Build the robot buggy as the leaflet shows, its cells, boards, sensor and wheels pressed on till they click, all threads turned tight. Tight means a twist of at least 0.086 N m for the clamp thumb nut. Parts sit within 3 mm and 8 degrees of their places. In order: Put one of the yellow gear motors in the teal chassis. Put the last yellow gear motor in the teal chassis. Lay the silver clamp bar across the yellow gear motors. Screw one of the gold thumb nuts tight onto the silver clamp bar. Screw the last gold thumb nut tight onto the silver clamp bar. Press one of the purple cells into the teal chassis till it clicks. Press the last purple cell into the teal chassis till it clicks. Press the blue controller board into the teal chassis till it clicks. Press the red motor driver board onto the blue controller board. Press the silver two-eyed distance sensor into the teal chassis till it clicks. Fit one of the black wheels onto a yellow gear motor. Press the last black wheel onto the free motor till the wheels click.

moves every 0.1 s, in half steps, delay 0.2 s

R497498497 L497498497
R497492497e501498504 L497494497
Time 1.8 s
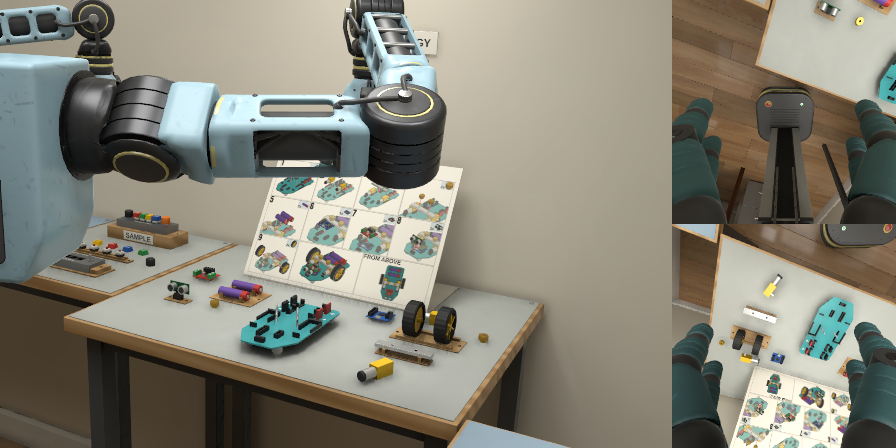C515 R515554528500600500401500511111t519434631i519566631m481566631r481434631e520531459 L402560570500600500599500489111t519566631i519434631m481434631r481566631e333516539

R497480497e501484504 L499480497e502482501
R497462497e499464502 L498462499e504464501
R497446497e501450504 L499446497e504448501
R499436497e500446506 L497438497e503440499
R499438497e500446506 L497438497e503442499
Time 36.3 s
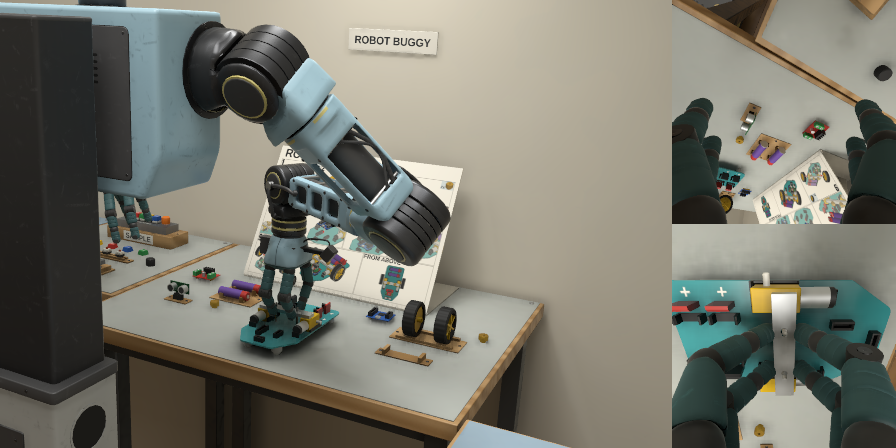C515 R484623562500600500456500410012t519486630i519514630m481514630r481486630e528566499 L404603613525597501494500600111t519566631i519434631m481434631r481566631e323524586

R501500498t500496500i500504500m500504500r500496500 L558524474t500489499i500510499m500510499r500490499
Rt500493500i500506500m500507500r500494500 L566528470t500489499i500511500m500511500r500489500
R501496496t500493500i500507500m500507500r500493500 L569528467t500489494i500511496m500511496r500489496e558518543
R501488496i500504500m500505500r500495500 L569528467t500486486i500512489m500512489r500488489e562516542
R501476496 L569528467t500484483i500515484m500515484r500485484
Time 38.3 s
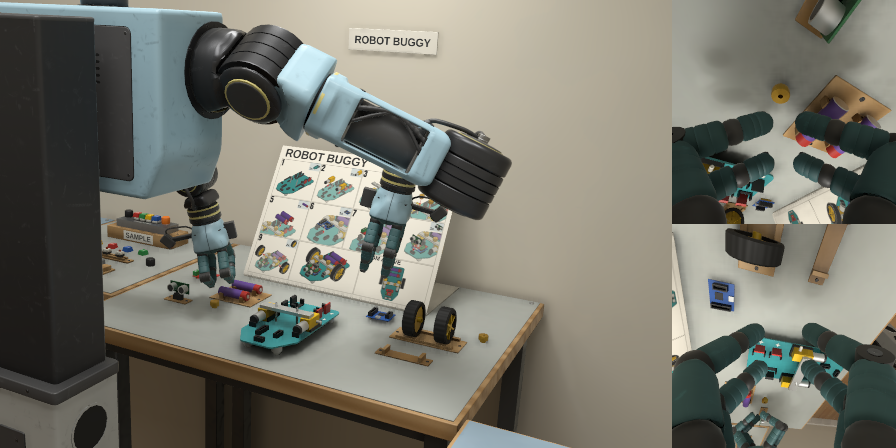C515 R525601562481598503481499402029t519477630i519523631m481523631r481477631e543545484 L453626592524597501494500600015t519516609i519484608m481484608r481516608e370543603

R565514499
R538512499
hold
hold
hold
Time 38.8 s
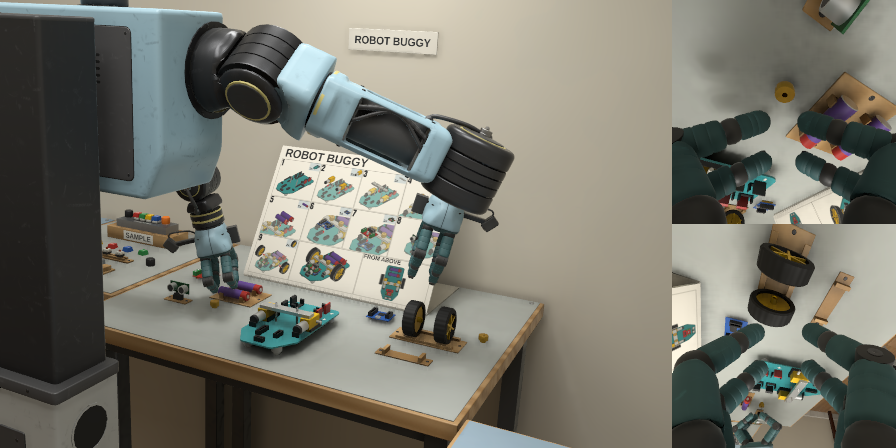C515 R543603562475597502489500401029t519477630i519523631m481523631r481477631e543544485 L454627592525597501494500600017t519517609i519483609m481483609r481517609e371544603

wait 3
R496498499 L496498499
hold
hold
R496498499
hold
hold
L498508499
L496518499499498502500
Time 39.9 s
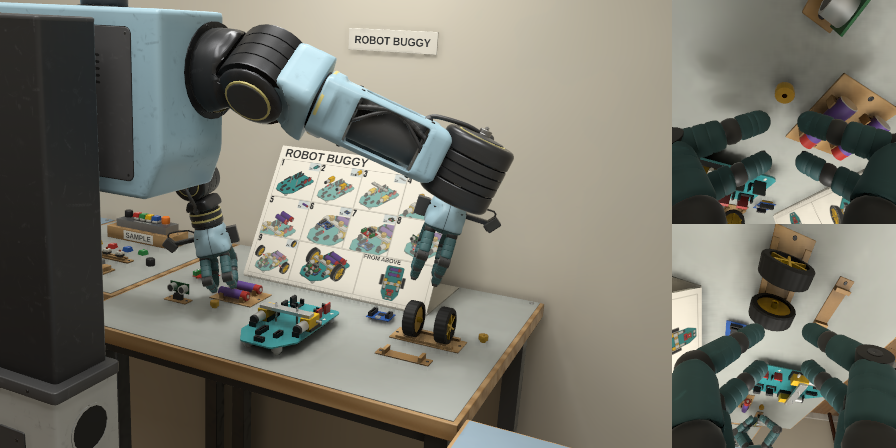C515 R544603562476597502489500401029t519477630i519523631m481523631r481477631e543544485 L454627592525597501494500600017t519517609i519483609m481483609r481517609e371544603

L496526499
L496528499
L498526499
L498520499
hold
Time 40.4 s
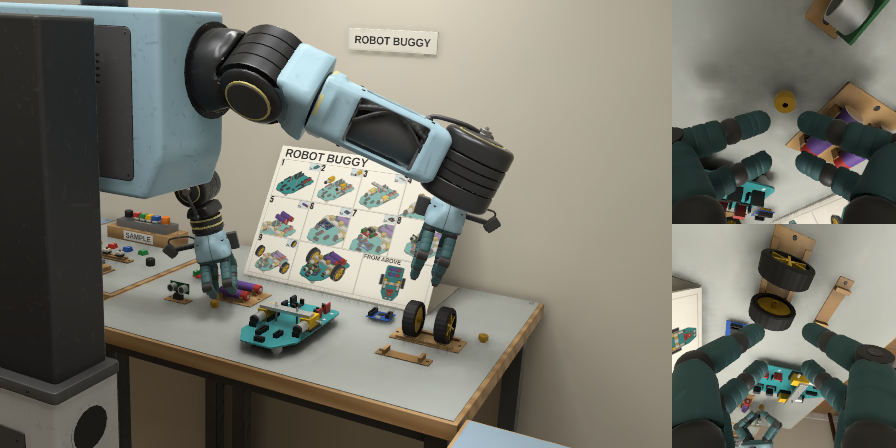C515 R544603562476597502489500401029t519477630i519523631m481523631r481477631e543544485 L453631592524597501493500600017t519517609i519483609m481483609r481517609e372545602

hold
hold
hold
Lt500495500i500505500m500505500r500495500
hold
Lt500495500i500505500m500505500r500495500
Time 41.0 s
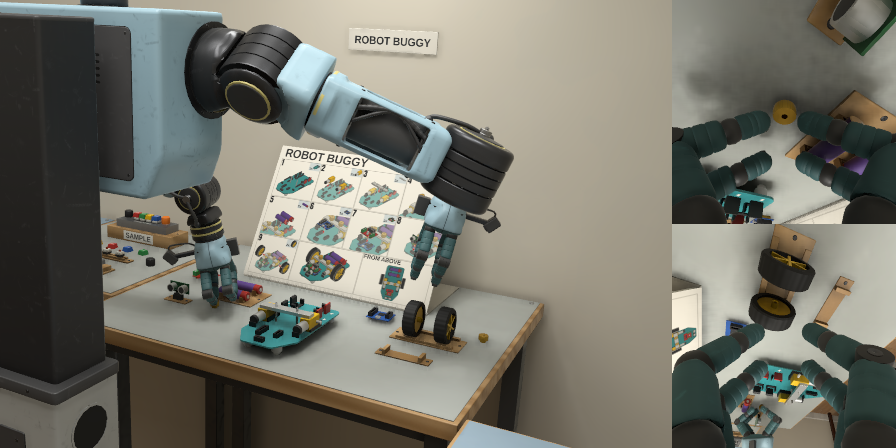C515 R544603562476597502489500401029t519477630i519523631m481523631r481477631e543544485 L453634592524597501493500600017t519517609i519483609m481483609r481517609e372547602

Lt500495500i500505500m500505500r500495500
Lt500495500i500505500m500505500r500495500
Lt500501500i500500499m500505500r500495500
Lm500505500r500495500
Lt500499499i500501499m500501500r500499500
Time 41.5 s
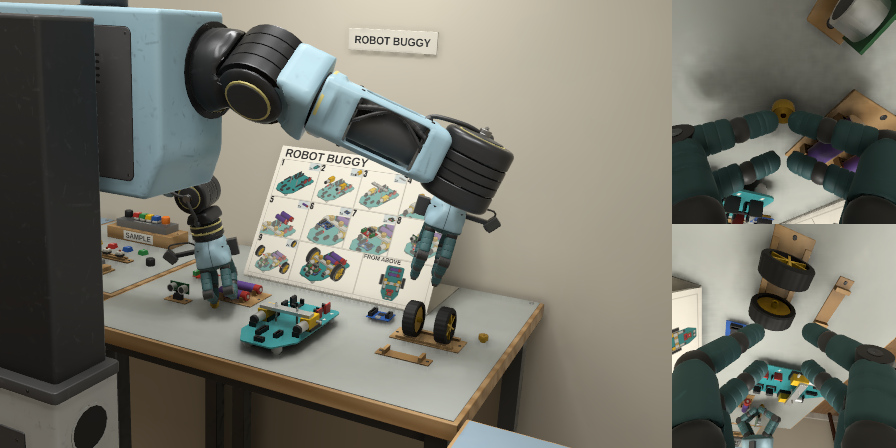C515 R544603562476597503489500401029t519477630i519523631m481523631r481477631e543544485 L453633592524597501493500600006t519510610i519488610m481490609r481510609e372547602

Lt500496498i500504498m500502498r500499498
Li500505498m500502497r500498497
Lt500496498i500506497m500503497r500497497
Lt500496498i500507496m500503497r500496497
L498494499
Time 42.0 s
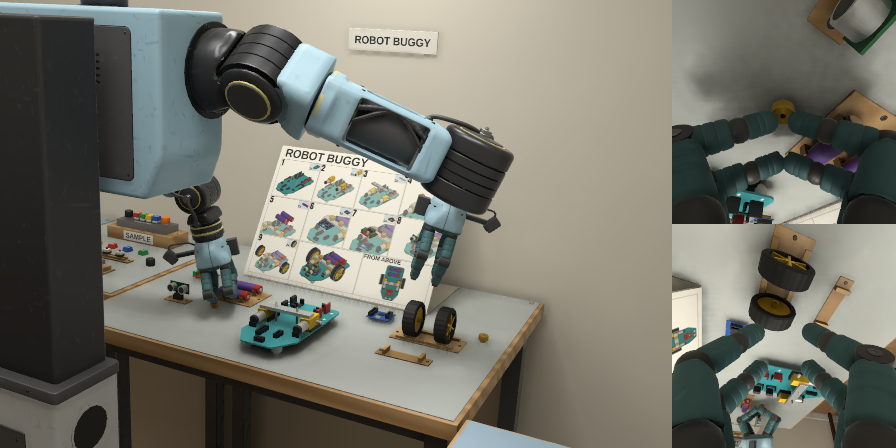C515 R544603562476597503489500401029t519477630i519523631m481523631r481477631e543544485 L453633592524597501493500600006t519510609i519488609m481493608r481507608e372547602

L498484499t500495497m500503498
L499466497501498498500
L501448496501494498500e495474511
L513430485500484500500
L534418471500472500500t500497498i500506496m500501499r500499499
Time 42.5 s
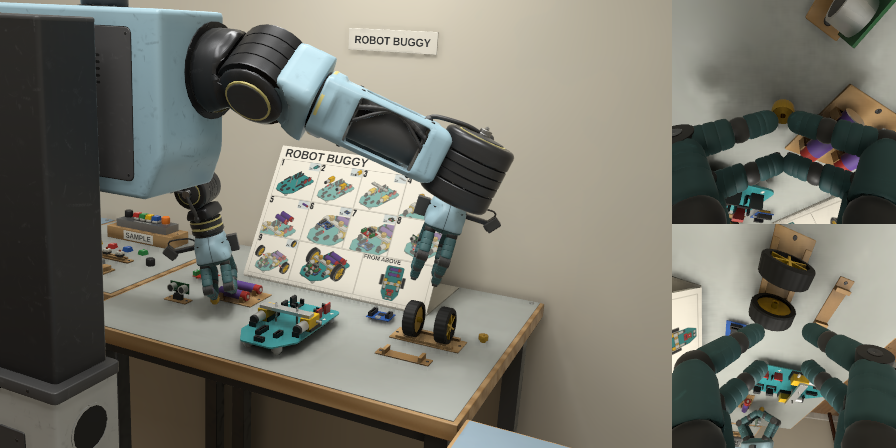C515 R544603562476597502489500401029t519477630i519523631m481523631r481477631e543544485 L453631592524597501493500600005t519510609i519488610m481494607r481506607e372546602

L556424454500460500500m500502499r500498499
L570444444500454500500i500507495
L578466438500450500500t500496497i500508495m500503498r500497498
L581484433500450500500
L582494431500452500500e608526462
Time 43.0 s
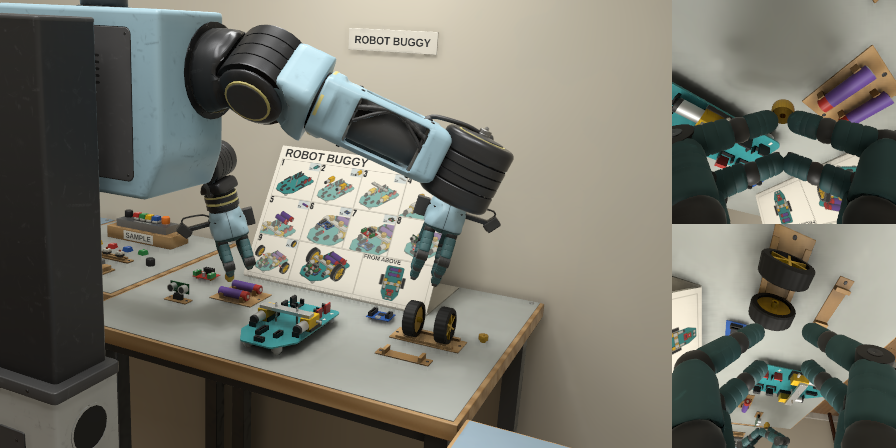C515 R544603562476597502489500401029t519477630i519523631m481523631r481477631e543544485 L463616584523597507469500595005t519510609i519488610m481493608r481506608e378543603

L584500432501456498500e606524455
L576506438501462498500
L562512448501472498500
L543514463501482498500
L521510479
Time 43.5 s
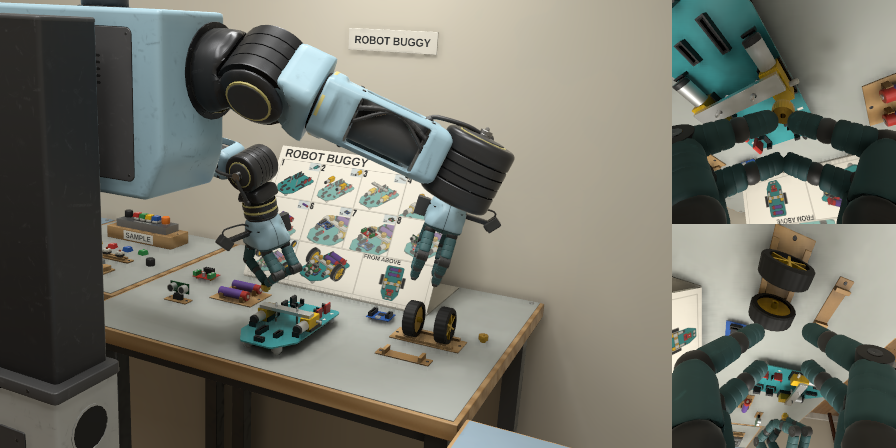C515 R544603562476597502489500401029t519477630i519523631m481523631r481477631e543544485 L480616571519597514441500581005t519510609i519488610m481494607r481506607e399548596

L507504492
Lt500497499i500506496m500501499r500499499
Lt500498499i500505497m500501500r500501500
Lm500501500
hold
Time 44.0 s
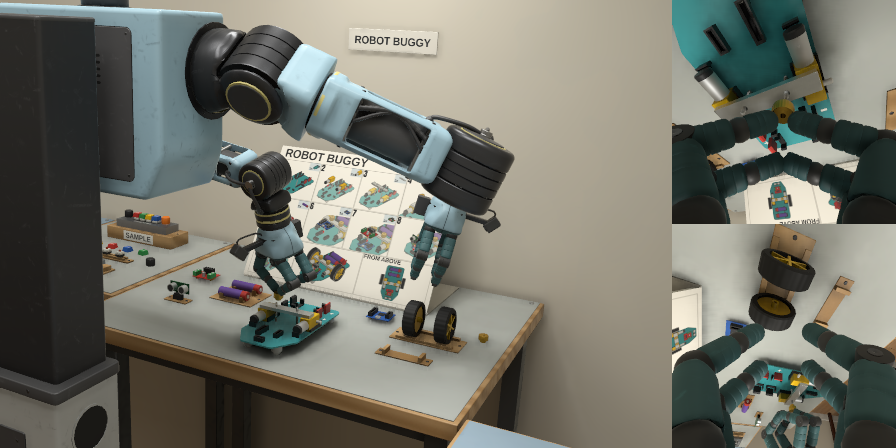C515 R544603562476597502489500401029t519477630i519523631m481523631r481477631e543544485 L484618568518597516436500577005t519510609i519488610m481494608r481506607e406550591

L496502501r500499500
L493508502
L493510502
L494510500
L496508499
L498508499
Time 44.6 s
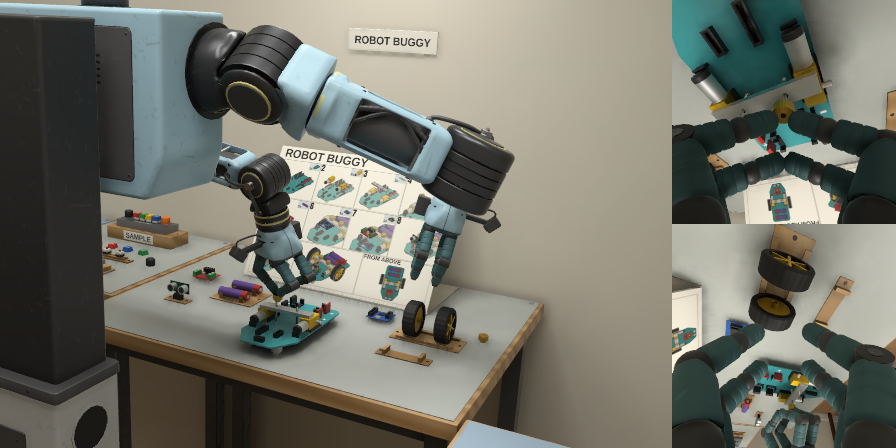C515 R544603562476597503489500401029t519477630i519523631m481523631r481477631e543544485 L484619568519597515436500577005t519510610i519488610m481493608r481507608e405551591

L498508499
L498508499
hold
Li500505497m500501499r500498499
Lt500496498i500505496m500502498r500497498
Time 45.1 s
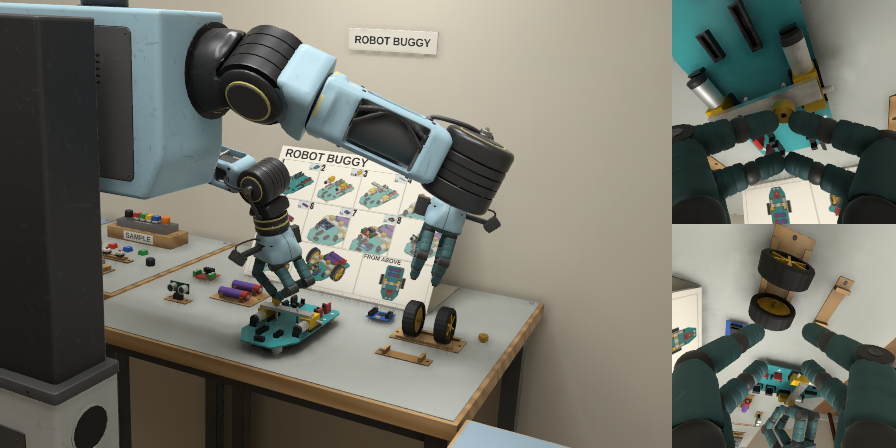C515 R544603562476597503489500401029t519477630i519523631m481523631r481477631e543544485 L484620568519597515437500577005t519511609i519489609m481493608r481507608e405551591

Li500506496
Lm500503498r500497498
Li500507496m500503498r500497498
L499504497500514500500t500491494i500514490m500509492r500490492
L502504494500538500500t500485488i500521480m500517483r500483483
L504504489500572500500t500483484i500524473m500520477r500480477
L505504483501606498500t500482484m500519479
L505504478501630498500i500525472
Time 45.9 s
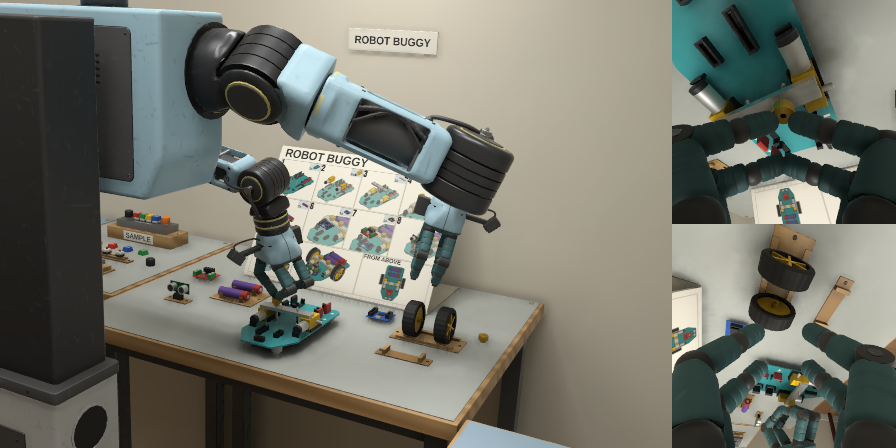C515 R544603562476597503489500401029t519477630i519523631m481523631r481477631e543544485 L484621568520597513446500584005t519510609i519489609m481495606r481505606e405551591

L499504475501644498500t500482483m500519478r500481478e501468517
R498498499 L496504474501648498500i500525471r500480478
L491504476499650497500
L486504477499650497500
L481504480499650497500
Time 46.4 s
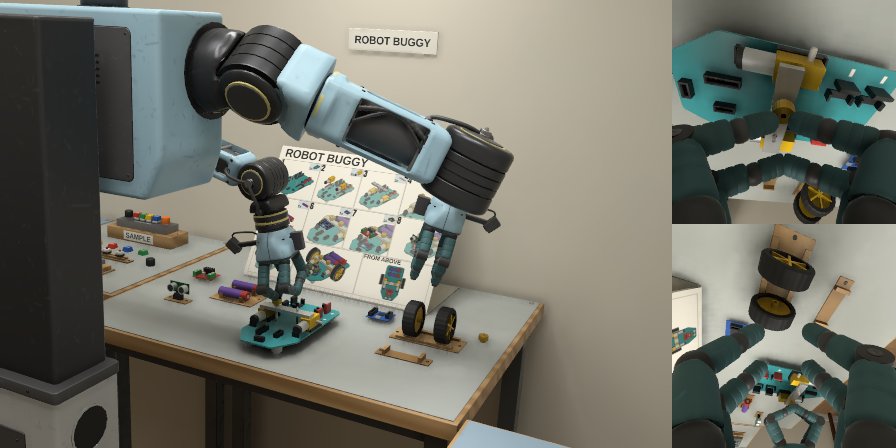C515 R544603562476597502489500401029t519477630i519523631m481523631r481477631e543544485 L485621563521597492536500593005t519510609i519489609m481496606r481504606e405545594

L478504485499650497500
L476504489498650499500
L475504494498650499500
L473504498498650499500
L474504502498650499500
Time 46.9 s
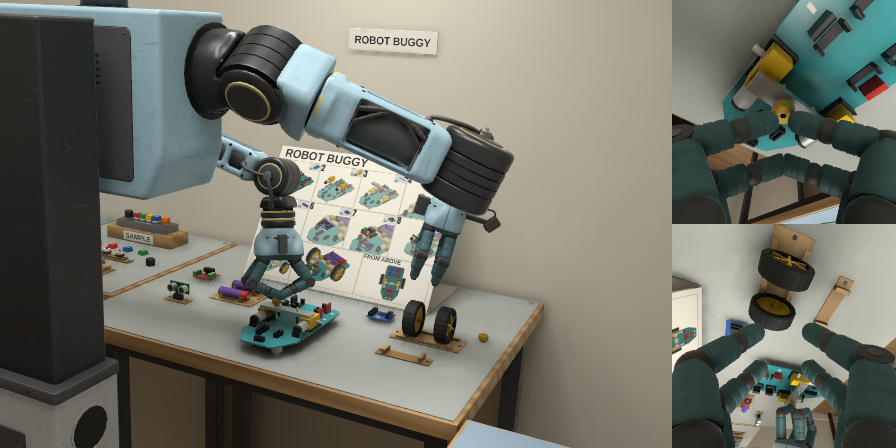C515 R544603562476597503489500401029t519477630i519523631m481523631r481477631e543544485 L481621559505597477597500525005t519510609i519489609m481495606r481504606e409543593

L477504507498650499500
L477504512498650499500
L482504517497650501500
L486504519499650502500
L491504522499650502500
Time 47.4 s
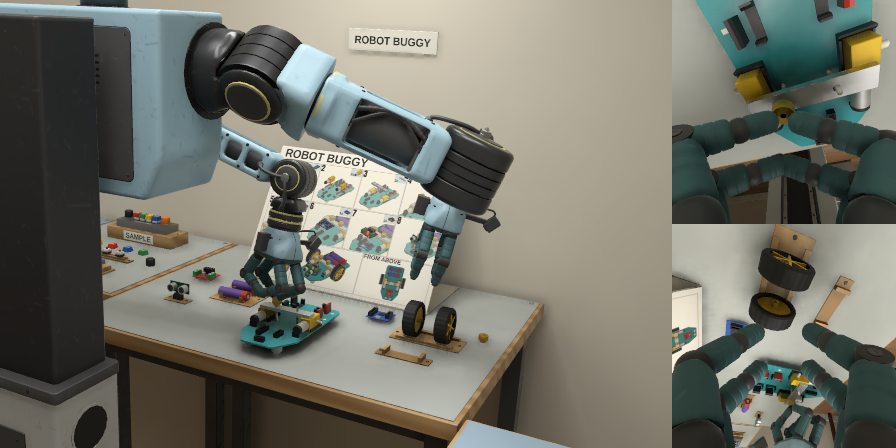C515 R544603562476597502489500401029t519477630i519523631m481523631r481477631e543544485 L476621561483597484569500427005t519510609i519489609m481495606r481504606e416540589

L495504522499650502500
L501504523499650502500
L506504521499650502500
L511504520499652502500
L514504515501652503500
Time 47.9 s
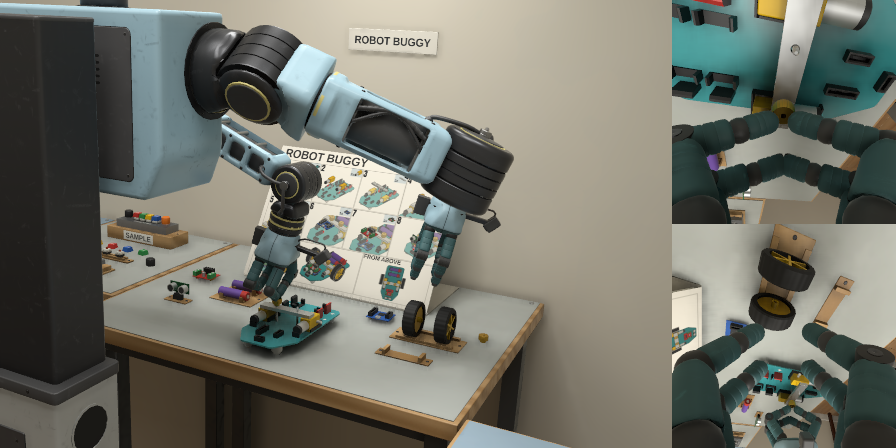C515 R544603562476597502489500401029t519477630i519523631m481523631r481477631e543544485 L475621566478597507470500405005t519510609i519489609m481495606r481504606e421536586

L517504512502650501500
L517504507502638501500
L516504503502618501500
L510504501501586503500
L504504499501550503500
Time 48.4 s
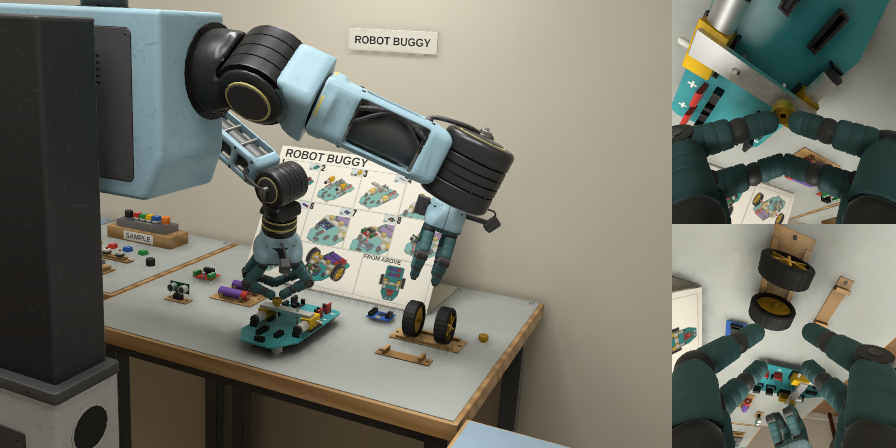C515 R544603562476597503489500401029t519477630i519523631m481523631r481477631e543544485 L479621570495597523402500479005t519510609i519489609m481495606r481504606e421531588

hold
hold
hold
hold
L496502499t500485488i500522479m500516484r500484484
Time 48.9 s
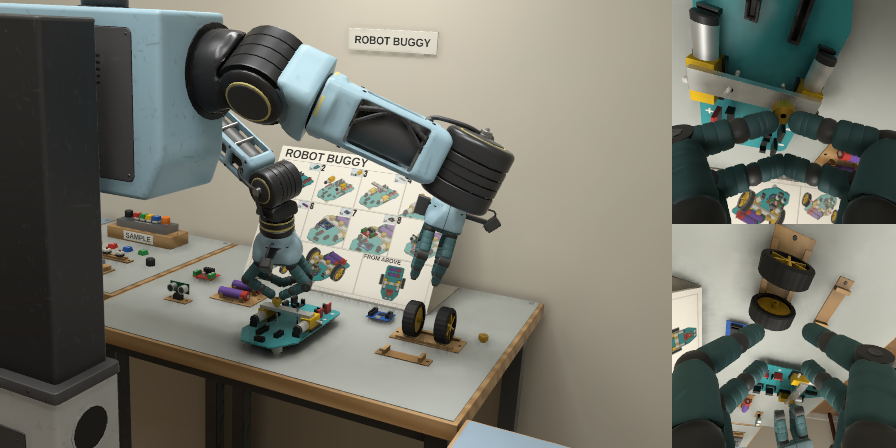C515 R544603562476597503489500401029t519477630i519523631m481523631r481477631e543544485 L481621570504597524401500517005t519510609i519489609m481495606r481504606e420529589

L496500499t500494496i500509494m500506495r500494495
Lt500501500i500499500m500499500r500501500
L496500499500496500500t500504500i500497500m500497500r500503500
L492498500501474498500t500505500i500495500m500496500r500504500
L488496498501446498500t500504500r500503499
L484494497500410500500i500498500m500495500r500505500
L481494492500380500500m500495501r500505501
L481494488500362500500i500501500m500495502r500505502
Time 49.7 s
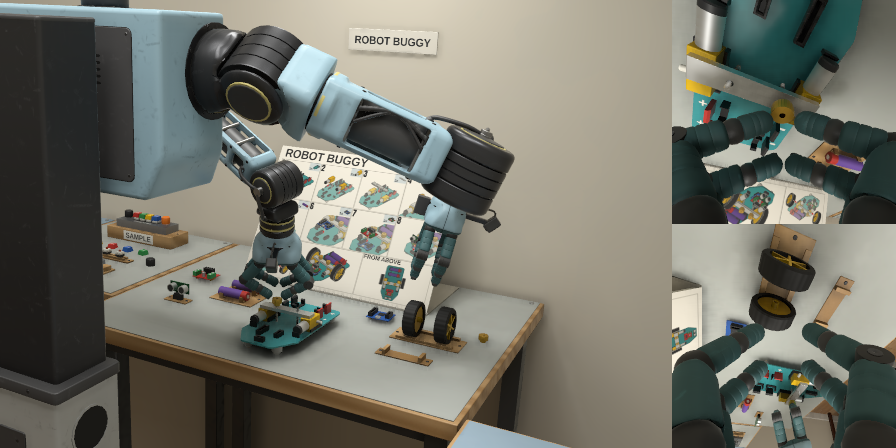C515 R544603562476597502489500401029t519477630i519523631m481523631r481477631e543544485 L479620570500597524400500499014t519515609i519484609m481491607r481509607e421529588

L482496484502356501500
L483498482502354501500
L486500479500352500500r500501501
L490500478500352500500r500501501
L494500477500352500500
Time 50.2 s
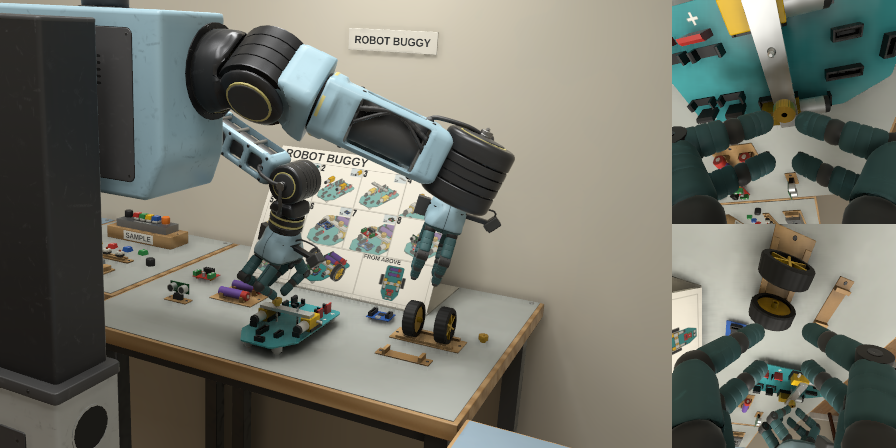C515 R544603562476597502489500401029t519477630i519523631m481523631r481477631e543544485 L476620567480597513446500416014t519515609i519485609m481486608r481514608e422534586

L500498479499352502500
L505498478499352502500
L508498480500352500500
L512500483500352500500
L514500488500352500500
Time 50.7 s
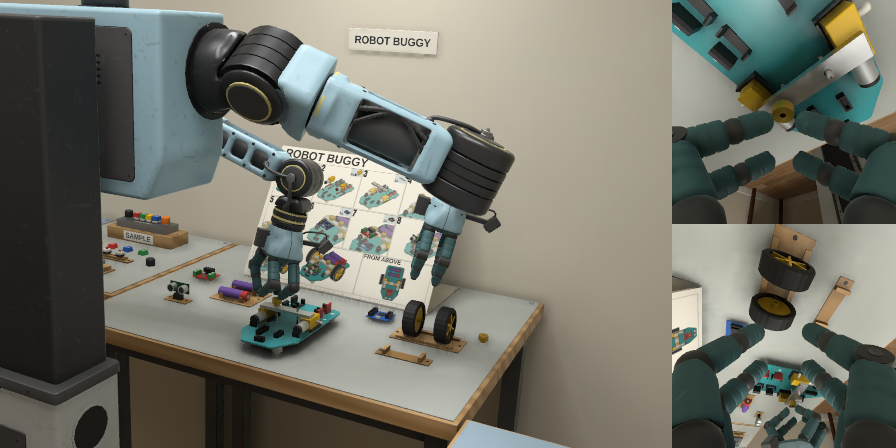C515 R544603562476597503489500401029t519477630i519523631m481523631r481477631e543544485 L476620562477597491538500407013t519515609i519485609m481486609r481515609e419539587

L518498491500352500500
L518500495500352500500
L521498500500350500500
L519498506500350500500
L518498510498352499500
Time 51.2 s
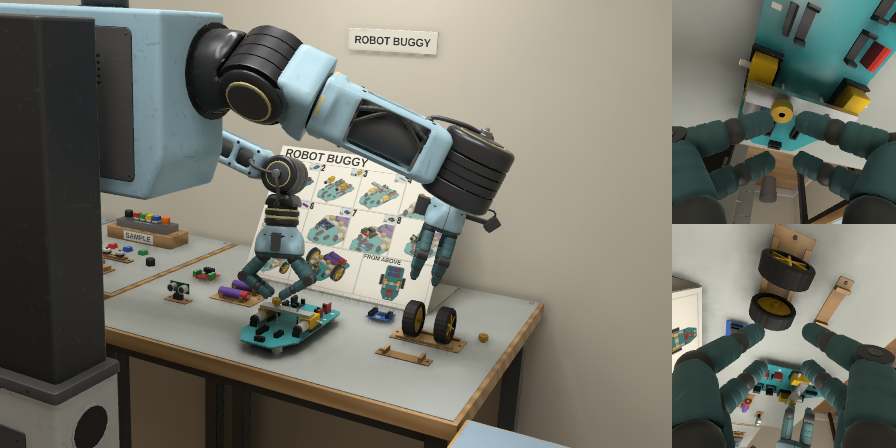C515 R544603562476597503489500401029t519477630i519523631m481523631r481477631e543544485 L480620560499597476600500499013t519515609i519485609m481486609r481515609e411541592

L513498512498352499500
L510500516498352499500
L507500517500352500500e486518498
L504500520500350500500
L500500521501350498500
